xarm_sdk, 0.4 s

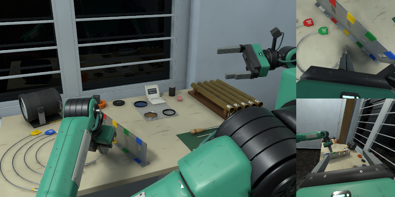R 527 -14 276, 36 93 -7, 86 -30 41, 110. L 550 387 33, 39 -31 -87, -63 -78 0, 1. Camera -188 532 528, 85 -34 -40, -37 -93 0
right.set_servo_cartesian([527.3, -14.2, 276.4, 100.1, -65.6, 149.7])
right.set_gripper_position(850)
left.set_servo_cartesian([550.4, 387.2, 33.0, -179.8, -30.1, -39.0])
left.set_gripper_position(5)

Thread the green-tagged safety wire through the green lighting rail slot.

right.set_servo_cartesian([527.0, -14.0, 276.5, 99.9, -65.6, 149.8])
left.set_servo_cartesian([526.7, 362.6, 16.9, -179.8, -30.1, -38.4])
left.set_gripper_position(0)
